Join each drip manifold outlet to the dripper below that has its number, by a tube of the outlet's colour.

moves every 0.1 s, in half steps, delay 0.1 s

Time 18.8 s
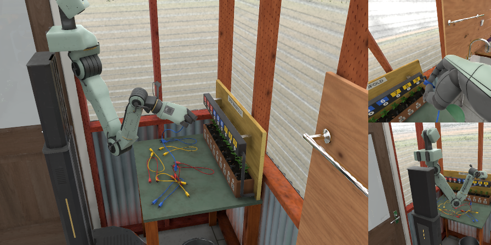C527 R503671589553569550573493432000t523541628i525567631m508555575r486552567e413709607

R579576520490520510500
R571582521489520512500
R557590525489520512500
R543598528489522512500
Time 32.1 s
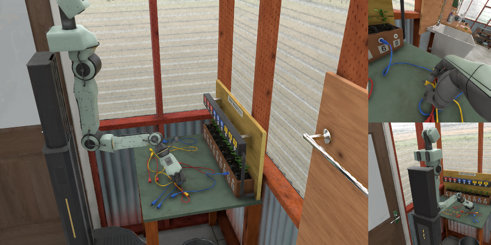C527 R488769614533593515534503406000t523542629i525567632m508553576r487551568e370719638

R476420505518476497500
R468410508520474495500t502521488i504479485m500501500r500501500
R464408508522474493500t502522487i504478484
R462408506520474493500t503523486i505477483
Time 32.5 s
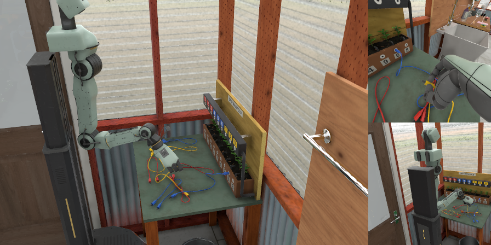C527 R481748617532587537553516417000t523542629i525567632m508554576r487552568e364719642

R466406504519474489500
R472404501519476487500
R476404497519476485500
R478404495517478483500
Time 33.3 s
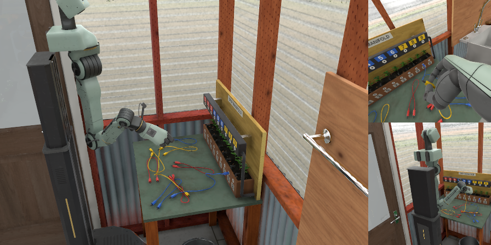C527 R470706617532568566580518443000t523542629i524567632m508554576r487552568e375720640

R484402491519480485500
R482402491519480483500
R484402491519480485500
R486400491519482487500
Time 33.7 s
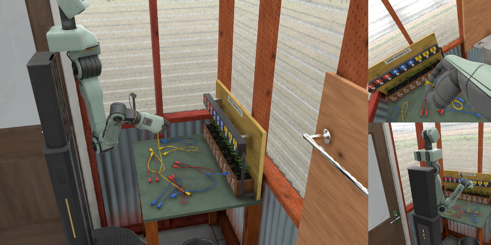C527 R466681616528554580591512460000t523542629i524567632m508554576r487552568e389718623

R488400491517486487500
R488400491515488487500
R490400494515486489500
R490400496516486491500
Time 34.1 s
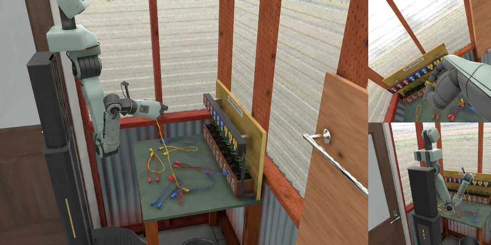C527 R463659615524543587595506470000t523542629i524567632m508554576r487552568e398713606

R490400494516486491500
R490402494517486489500
R492410494514488491500
R494424496512488495500
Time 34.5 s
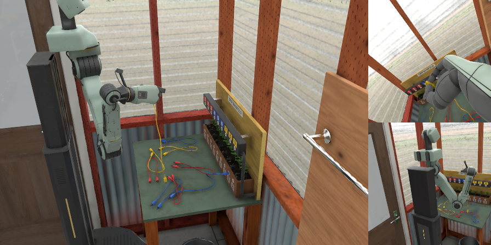C527 R460640614519533593598502479000t523542629i524567632m508554576r487552568e404706594

R496442498510490496500
R496460498508494496500
R498476500
R500488500504498498500
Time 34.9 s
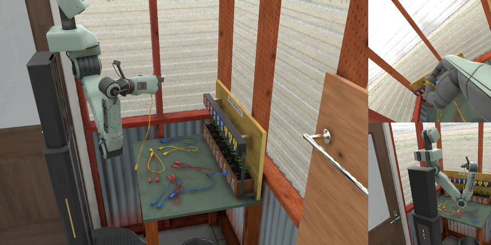C527 R459627614514527595599501485000t523542629i524567632m508554576r487552568e409699583

hold
hold
hold
hold
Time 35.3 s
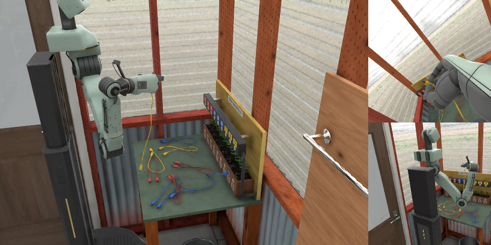C527 R459627614513525596599500486000t523542629i524567632m508554576r487552568e409699584

hold
hold
hold
R500498500
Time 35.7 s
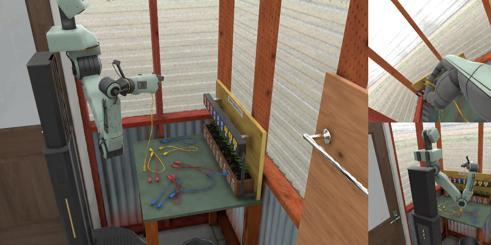C527 R459627614513525596599500486000t523542629i524567632m508554576r487552568e409699584

hold
hold
hold
hold
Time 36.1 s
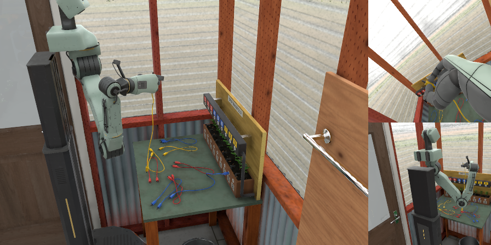C527 R459627614513525596599500486000t523542629i524567632m508554576r487552568e409699584

hold
hold
hold
R496514510498502502500
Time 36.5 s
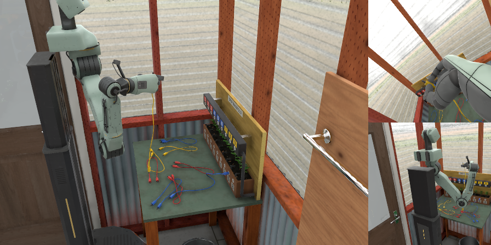C527 R459627614513525596599500486000t523542629i524567632m508554576r487552568e409699584

R491532518496504506500
R491552524496504510500
R495570524493506512500
R511586517491510514500
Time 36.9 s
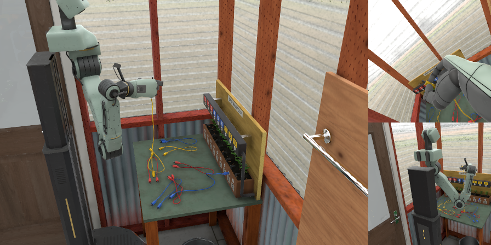C527 R458638618515530594598506482000t523542629i524567632m508554576r487552568e405705592

R530598507489512516500
R548596498489514514500
R564586491489518514500
R579574486489520512500
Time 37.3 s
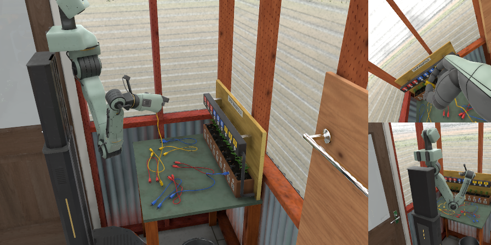C527 R468659618521538590595515472000t523542629i524567632m508554576r487552568e401712607

R589564482488522509500
R593556480488524509500
R595552478490524510500
R595554478490524510500
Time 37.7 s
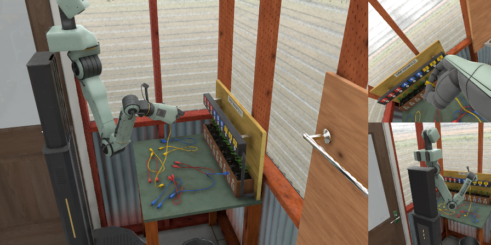C527 R488673614531546583588519456000t523542629i524567632m508554576r487552568e404713613

R591558478490524510500
R583566478490524510500
R575576479487524511500
R561586481487524513500
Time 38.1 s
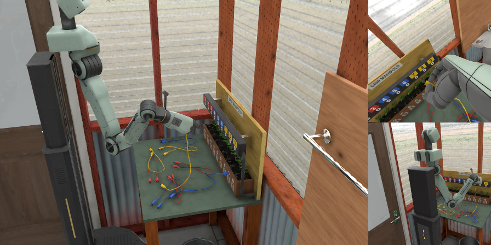C527 R505686609538554575579523443000t523542629i524567632m508554576r487552568e407713616

R549594482489524514500
R541600484489522514500
R537602484489522516500
R535604484489524516500
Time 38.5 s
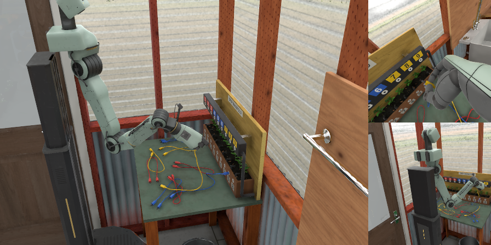C527 R516708605542564564567526430000t523542629i524567632m508554576r487552568e406715622

R535604484489524516500
R535604482489522516500
R533604480489522514500
R533602480489524514500
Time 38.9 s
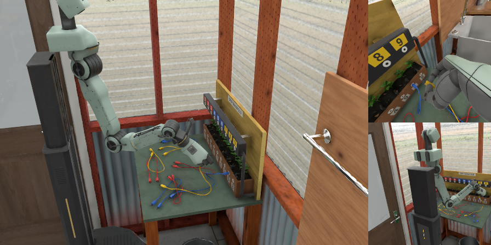C527 R523736601542575551549528418000t523542629i524567632m508554576r487552568e406715626

R535602482489524514500
R539600482489524514500
R545596484489524512500
R557572491490520508500
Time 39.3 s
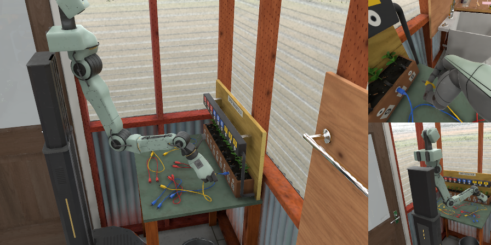C527 R531759596541583538532526409000t523542629i524567632m508554576r487552568e412713627

R562544499490518504500
R558518503492514502500
R548502506494510502500
R532496503
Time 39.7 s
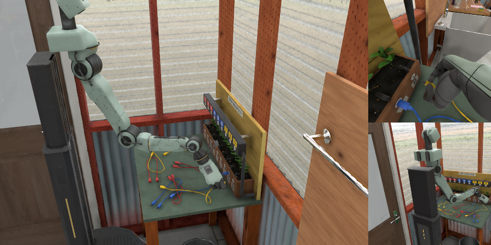C527 R542765596542586530523522405000t523542629i524567632m508554576r487552568e422709627

R516496501498504500500
hold
hold
hold
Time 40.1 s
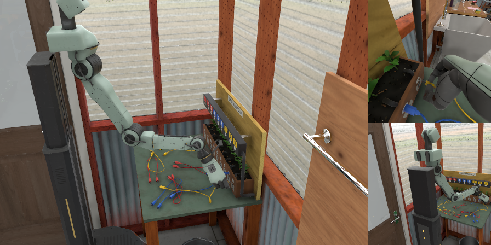C527 R545765596542586528520521404000t523542629i524567632m508554576r487552568e427707627

R502500500
R504500502
R508498504
R510498504
R512498503
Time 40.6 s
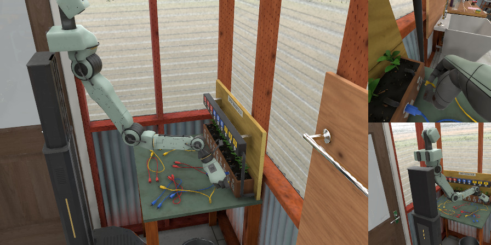C527 R546765597542586528520521404000t523542629i524567632m508554576r487552568e428706627

R512498503
R510500502
R508498500
R510496500
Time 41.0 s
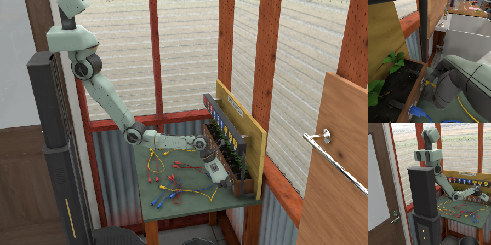C527 R548765597542586528520521404000t523542629i524567632m508554576r487552568e430705627

R510496500
hold
hold
hold
R508490498t503519490i505480486m500500499r500500499
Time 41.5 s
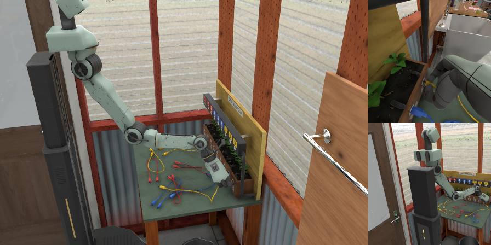C527 R549764597542586528520521404000t522542629i524567632m508554576r487552568e431704627

R510486498t502515493i504484489
R512488499t502512494i503486490
R512488499t503511495i503487491
Rt503509495i502488492
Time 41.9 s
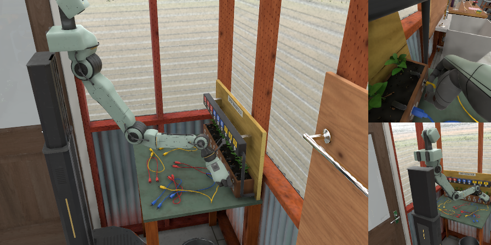C527 R550764597542586528520521404000t521542629i526567632m508554575r487552567e432704627

Rt503509496i500489493
Rt504508496i502490494
Ri502491494
Rt503510495i502489493m500500501r500500501
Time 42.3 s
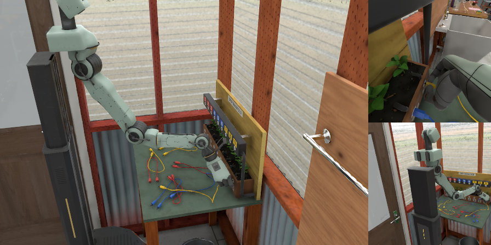C527 R550763597542586528520521404000t521541629i525567632m508554575r487552567e432704627

Rt504518491i503482488m500499502r500499502
R504496500t504524486i505478484
R506496502
R510496502t505524485i505477483m500501499r500501499
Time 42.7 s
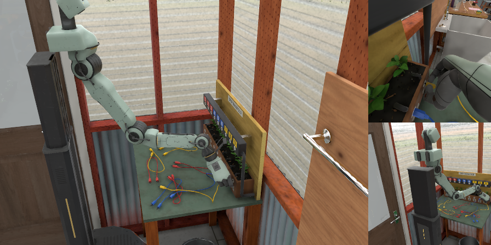C527 R550763597542586528520521404000t522541630i525567632m508553577r487551569e432704627

R516494505
R520494507
R526494507
R524492507
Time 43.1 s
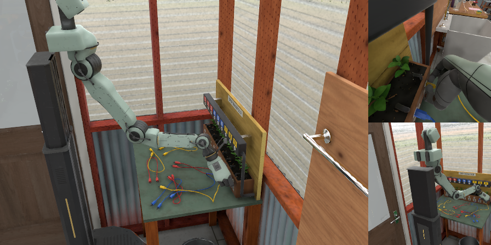C527 R552763598542587528520521404000t521541629i525567631m508554576r487552568e434702627

R524490507
R524490509
Rt505524485i505477484
hold
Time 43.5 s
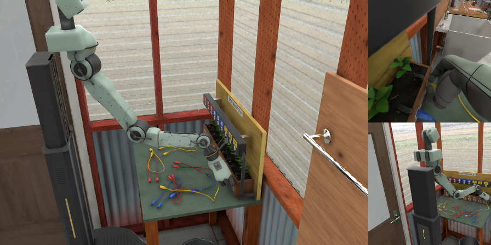C527 R552763598542587527519521404000t520541629i524567631m508554576r487552568e435702627

hold
R516494505t503513494i503487493
R508496502t500499500i500499500
R506498502i499500500
R504498502i498501500
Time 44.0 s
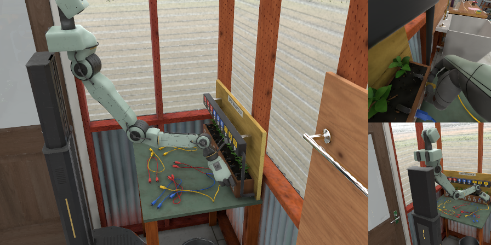C527 R552763598542586528519521404001t521541630i525567632m508554576r487552568e434703627

R496500500t500499500
R488502497t500498500i500502500
R478502495t500496500i500504499
R472502493t500497500
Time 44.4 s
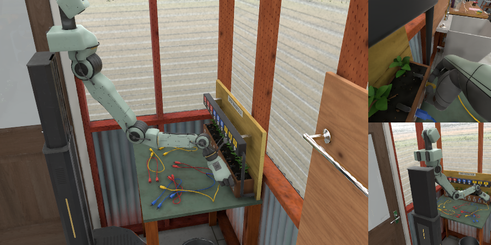C527 R551763598543586528520521404003t520539629i524569632m508554576r487552568e432703627

R480500493t501500500i499504500m500499503r500499503
Rt501502500i499502500m500499507r500497507
R502500502m500500507r500497508
Rt501502499i500499499m500500507r500499507
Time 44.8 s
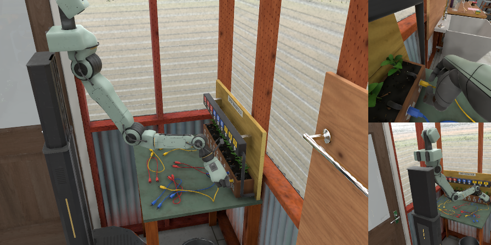C527 R547763596543586528520521404006t521538629i524574631m508553579r487550571e429706627

Rm500499506r500500505
Rm500499505r500500503
R498500500t500503500i500497500m500500503
R498500500t500504500i500495500r500500501
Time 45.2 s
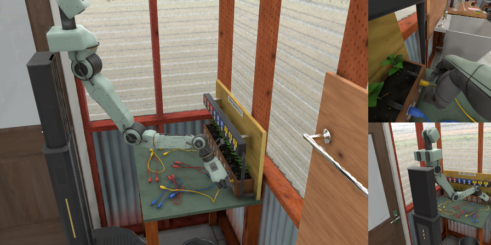C527 R547763596543586528520521404004t522540628i524573630m508552588r487549579e429706627

R498500500t500499500
Ri501495500
R500500500i500495500
R504498500i500495500
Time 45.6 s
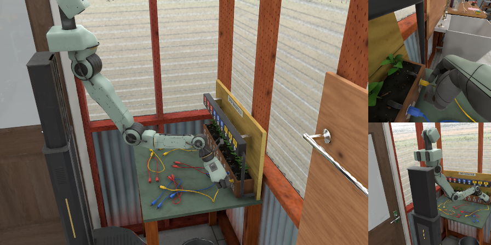C527 R547763596543586528520521404001t522540629i525567631m508553589r487549580e428706627

R510498504t501504499i501498499
R516498507t502513495i502491494m500500498r500500497
R518498507t503521490i504483488m500500496
R520496507t505526486i505477484r500500496
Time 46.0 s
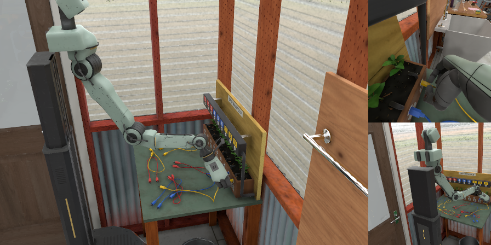C527 R548763597542586528520521404001t520540628i525567632m508553588r487549578e430705627

R522496509m500500496r500500497
R520498509m500500496r500500497
R520500509t507525486m500500496r500500497
Rm500500496r500501497
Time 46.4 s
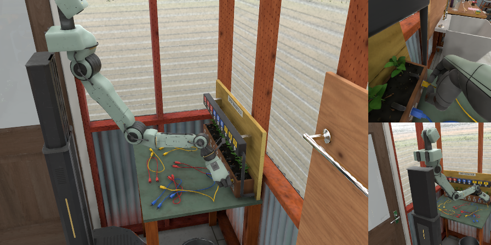C527 R549762597542586528519521404000t518541629i524567632m508553583r487549574e431704627

R520500509m500500496r500501497
hold
Rm500501497r500501497
R516502507
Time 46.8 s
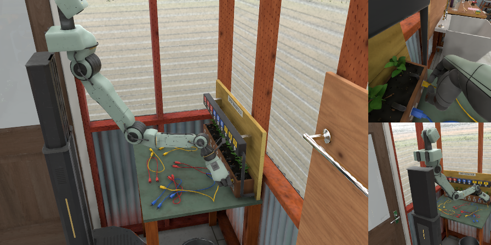C527 R549762597542586528519521404000t518541628i524567632m508553578r487550570e431704627

R510504504
R504504502m500500499r500501499
R500506502
R498506500
